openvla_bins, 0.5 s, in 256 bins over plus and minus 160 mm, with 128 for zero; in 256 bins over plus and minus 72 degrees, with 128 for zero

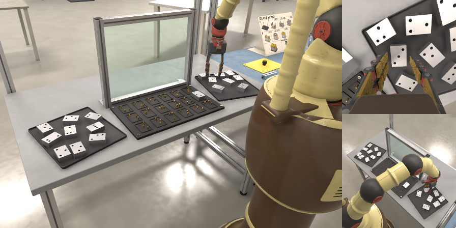R 235 -227 1459, -3 84 54, 100 4 0, 52. Base. Camera 648, 4 -84 -54

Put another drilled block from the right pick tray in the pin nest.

127 143 138 128 127 127 61 128 128 128
